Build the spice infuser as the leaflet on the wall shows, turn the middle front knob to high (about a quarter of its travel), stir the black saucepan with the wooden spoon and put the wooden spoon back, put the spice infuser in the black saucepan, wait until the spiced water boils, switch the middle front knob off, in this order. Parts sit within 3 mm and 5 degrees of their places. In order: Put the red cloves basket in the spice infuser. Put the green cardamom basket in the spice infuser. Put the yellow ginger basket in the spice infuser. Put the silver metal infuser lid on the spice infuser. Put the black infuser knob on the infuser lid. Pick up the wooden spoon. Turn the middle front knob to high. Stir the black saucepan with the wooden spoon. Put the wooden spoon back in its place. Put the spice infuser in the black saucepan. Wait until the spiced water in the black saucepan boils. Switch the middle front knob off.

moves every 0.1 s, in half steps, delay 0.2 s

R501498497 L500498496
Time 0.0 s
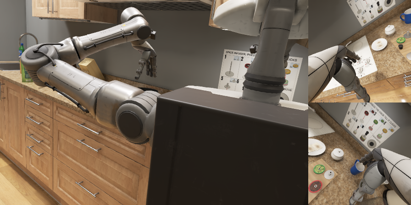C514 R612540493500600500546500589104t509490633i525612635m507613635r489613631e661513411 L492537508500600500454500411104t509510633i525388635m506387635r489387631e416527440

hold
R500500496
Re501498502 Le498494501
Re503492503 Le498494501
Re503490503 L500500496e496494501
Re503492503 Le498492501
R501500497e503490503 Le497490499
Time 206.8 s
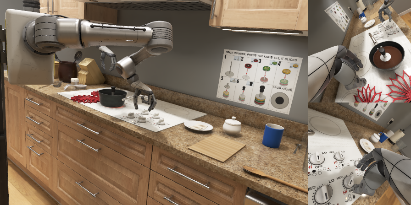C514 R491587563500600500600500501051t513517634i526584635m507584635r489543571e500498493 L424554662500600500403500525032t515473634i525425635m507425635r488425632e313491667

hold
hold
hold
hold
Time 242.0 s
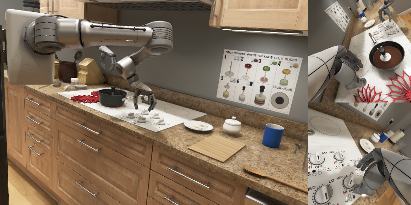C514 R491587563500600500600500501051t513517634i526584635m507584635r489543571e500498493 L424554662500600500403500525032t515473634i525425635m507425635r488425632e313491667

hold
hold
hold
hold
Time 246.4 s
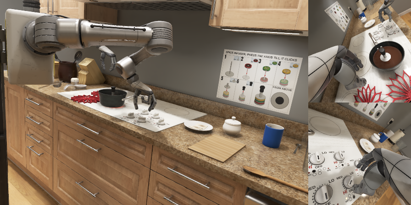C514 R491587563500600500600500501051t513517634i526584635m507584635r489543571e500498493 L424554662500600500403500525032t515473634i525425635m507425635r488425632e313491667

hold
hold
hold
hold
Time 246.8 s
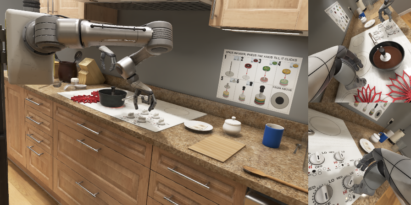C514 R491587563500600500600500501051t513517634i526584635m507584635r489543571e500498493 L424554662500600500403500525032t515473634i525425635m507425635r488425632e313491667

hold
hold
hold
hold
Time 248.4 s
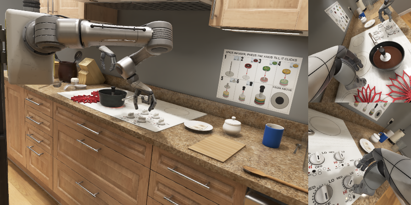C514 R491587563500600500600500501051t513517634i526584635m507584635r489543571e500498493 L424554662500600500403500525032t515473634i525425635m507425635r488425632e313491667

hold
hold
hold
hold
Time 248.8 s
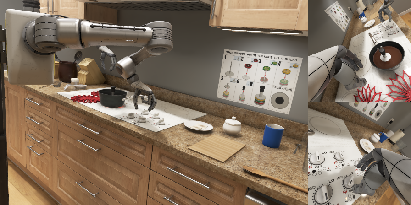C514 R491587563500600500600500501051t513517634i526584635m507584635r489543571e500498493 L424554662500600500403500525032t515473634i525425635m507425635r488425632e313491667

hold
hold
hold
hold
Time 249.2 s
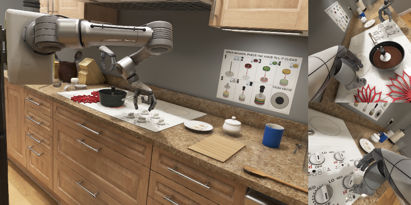C514 R491587563500600500600500501051t513517634i526584635m507584635r489543571e500498493 L424554662500600500403500525032t515473634i525425635m507425635r488425632e313491667

hold
hold
hold
hold
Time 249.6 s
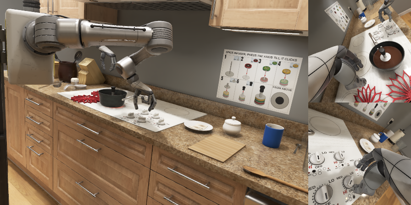C514 R491587563500600500600500501051t513517634i526584635m507584635r489543571e500498493 L424554662500600500403500525032t515473634i525425635m507425635r488425632e313491667

hold
hold
hold
hold
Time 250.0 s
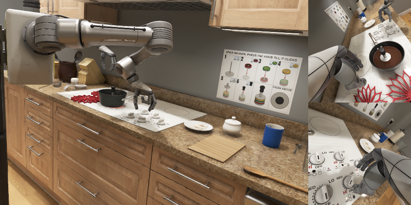C514 R491587563500600500600500501051t513517634i526584635m507584635r489543571e500498493 L424554662500600500403500525032t515473634i525425635m507425635r488425632e313491667

hold
hold
hold
hold
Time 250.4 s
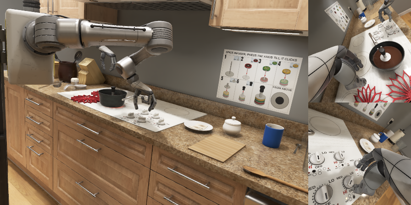C514 R491587563500600500600500501051t513517634i526584635m507584635r489543571e500498493 L424554662500600500403500525032t515473634i525425635m507425635r488425632e313491667

hold
hold
hold
hold
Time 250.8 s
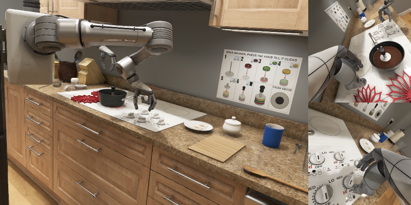C514 R491587563500600500600500501051t513517634i526584635m507584635r489543571e500498493 L424554662500600500403500525032t515473634i525425635m507425635r488425632e313491667

hold
hold
hold
hold
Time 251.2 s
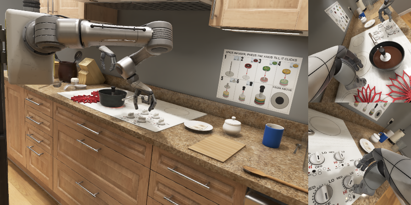C514 R491587563500600500600500501051t513517634i526584635m507584635r489543571e500498493 L424554662500600500403500525032t515473634i525425635m507425635r488425632e313491667

hold
hold
hold
hold
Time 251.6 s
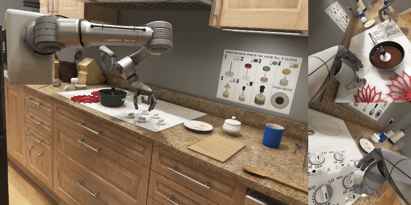C514 R491587563500600500600500501051t513517634i526584635m507584635r489543571e500498493 L424554662500600500403500525032t515473634i525425635m507425635r488425632e313491667

hold
hold
hold
hold
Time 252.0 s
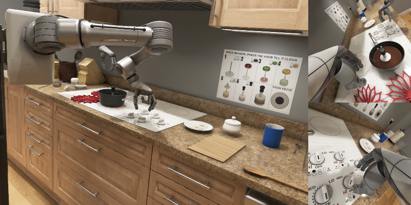C514 R491587563500600500600500501051t513517634i526584635m507584635r489543571e500498493 L424554662500600500403500525032t515473634i525425635m507425635r488425632e313491667

hold
hold
hold
hold
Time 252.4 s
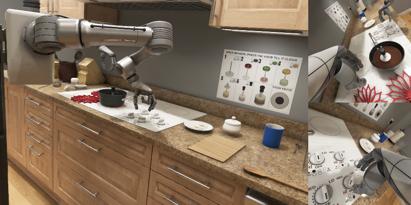C514 R491587563500600500600500501051t513517634i526584635m507584635r489543571e500498493 L424554662500600500403500525032t515473634i525425635m507425635r488425632e313491667

hold
hold
hold
hold
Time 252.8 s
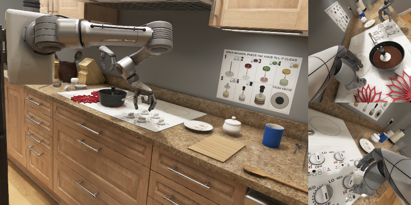C514 R491587563500600500600500501051t513517634i526584635m507584635r489543571e500498493 L424554662500600500403500525032t515473634i525425635m507425635r488425632e313491667

hold
hold
hold
hold
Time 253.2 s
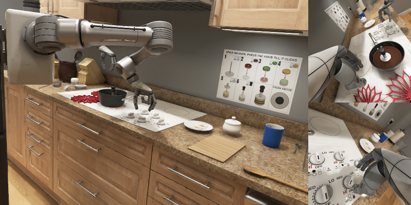C514 R491587563500600500600500501051t513517634i526584635m507584635r489543571e500498493 L424554662500600500403500525032t515473634i525425635m507425635r488425632e313491667

hold
hold
hold
hold
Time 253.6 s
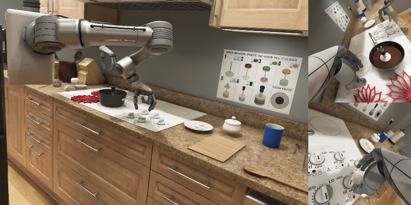C514 R491587563500600500600500501051t513517634i526584635m507584635r489543571e500498493 L424554662500600500403500525032t515473634i525425635m507425635r488425632e313491667

hold
hold
hold
hold
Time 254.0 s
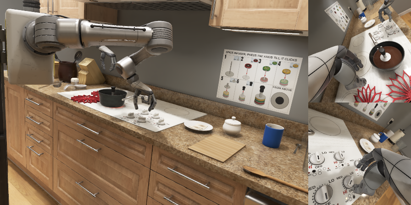C514 R491587563500600500600500501051t513517634i526584635m507584635r489543571e500498493 L424554662500600500403500525032t515473634i525425635m507425635r488425632e313491667

hold
hold
hold
hold
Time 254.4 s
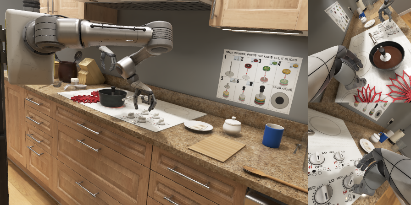C514 R491587563500600500600500501051t513517634i526584635m507584635r489543571e500498493 L424554662500600500403500525032t515473634i525425635m507425635r488425632e313491667

hold
hold
hold
hold
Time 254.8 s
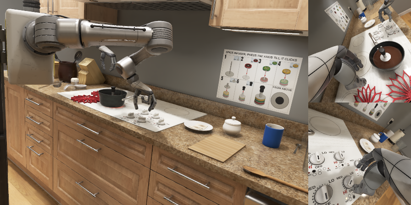C514 R491587563500600500600500501051t513517634i526584635m507584635r489543571e500498493 L424554662500600500403500525032t515473634i525425635m507425635r488425632e313491667

hold
hold
hold
hold
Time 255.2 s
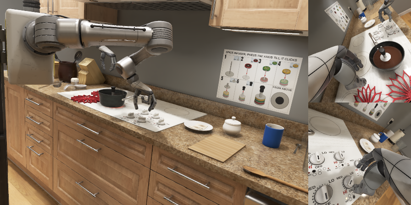C514 R491587563500600500600500501051t513517634i526584635m507584635r489543571e500498493 L424554662500600500403500525032t515473634i525425635m507425635r488425632e313491667

hold
hold
hold
hold
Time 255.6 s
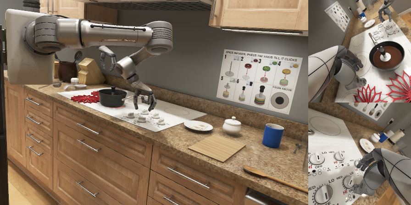C514 R491587563500600500600500501051t513517634i526584635m507584635r489543571e500498493 L424554662500600500403500525032t515473634i525425635m507425635r488425632e313491667

hold
hold
hold
hold
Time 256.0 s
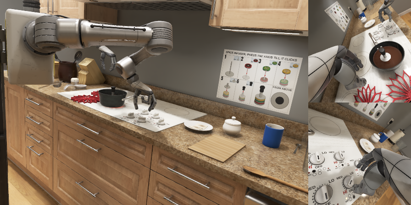C514 R491587563500600500600500501051t513517634i526584635m507584635r489543571e500498493 L424554662500600500403500525032t515473634i525425635m507425635r488425632e313491667

hold
hold
hold
hold
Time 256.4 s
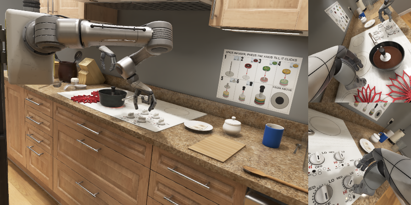C514 R491587563500600500600500501051t513517634i526584635m507584635r489543571e500498493 L424554662500600500403500525032t515473634i525425635m507425635r488425632e313491667

hold
hold
hold
hold
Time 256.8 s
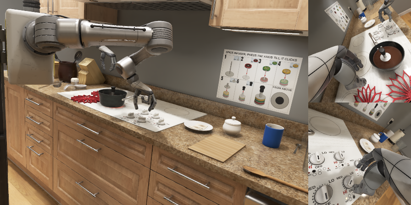C514 R491587563500600500600500501051t513517634i526584635m507584635r489543571e500498493 L424554662500600500403500525032t515473634i525425635m507425635r488425632e313491667

hold
hold
hold
hold
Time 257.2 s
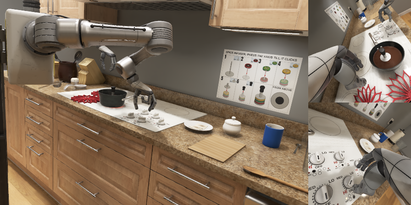C514 R491587563500600500600500501051t513517634i526584635m507584635r489543571e500498493 L424554662500600500403500525032t515473634i525425635m507425635r488425632e313491667

hold
hold
hold
hold
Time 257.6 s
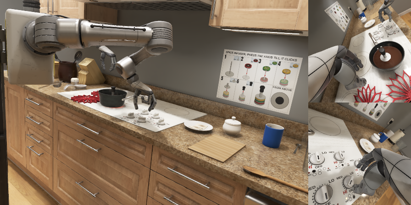C514 R491587563500600500600500501051t513517634i526584635m507584635r489543571e500498493 L424554662500600500403500525032t515473634i525425635m507425635r488425632e313491667

hold
hold
hold
hold
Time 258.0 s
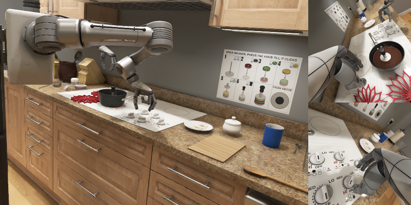C514 R491587563500600500600500501051t513517634i526584635m507584635r489543571e500498493 L424554662500600500403500525032t515473634i525425635m507425635r488425632e313491667

hold
hold
hold
hold
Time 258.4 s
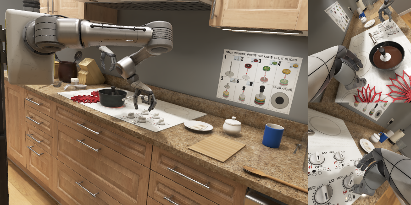C514 R491587563500600500600500501051t513517634i526584635m507584635r489543571e500498493 L424554662500600500403500525032t515473634i525425635m507425635r488425632e313491667

hold
hold
hold
hold
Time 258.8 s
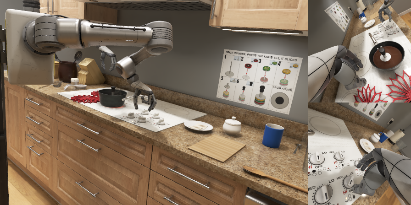C514 R491587563500600500600500501051t513517634i526584635m507584635r489543571e500498493 L424554662500600500403500525032t515473634i525425635m507425635r488425632e313491667

hold
hold
hold
hold
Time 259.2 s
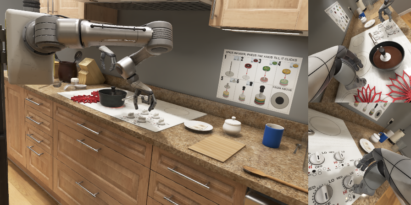C514 R491587563500600500600500501051t513517634i526584635m507584635r489543571e500498493 L424554662500600500403500525032t515473634i525425635m507425635r488425632e313491667

hold
hold
hold
hold
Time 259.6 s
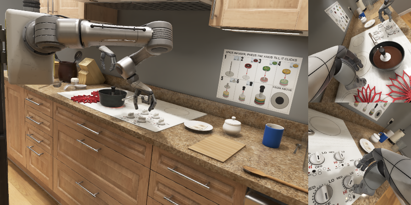C514 R491587563500600500600500501051t513517634i526584635m507584635r489543571e500498493 L424554662500600500403500525032t515473634i525425635m507425635r488425632e313491667

hold
hold
hold
hold
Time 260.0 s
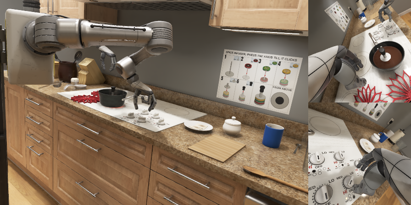C514 R491587563500600500600500501051t513517634i526584635m507584635r489543571e500498493 L424554662500600500403500525032t515473634i525425635m507425635r488425632e313491667

hold
hold
hold
hold
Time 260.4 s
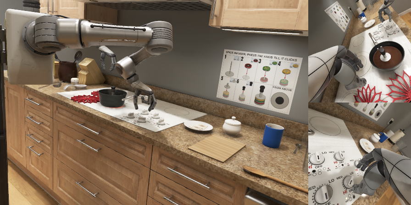C514 R491587563500600500600500501051t513517634i526584635m507584635r489543571e500498493 L424554662500600500403500525032t515473634i525425635m507425635r488425632e313491667

hold
hold
hold
hold
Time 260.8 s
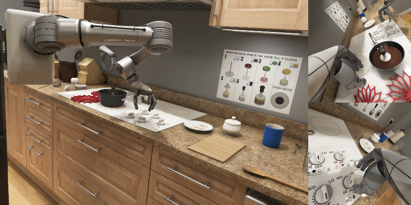C514 R491587563500600500600500501051t513517634i526584635m507584635r489543571e500498493 L424554662500600500403500525032t515473634i525425635m507425635r488425632e313491667

hold
hold
hold
hold
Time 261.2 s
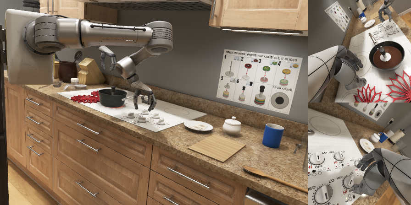C514 R491587563500600500600500501051t513517634i526584635m507584635r489543571e500498493 L424554662500600500403500525032t515473634i525425635m507425635r488425632e313491667

hold
hold
hold
hold
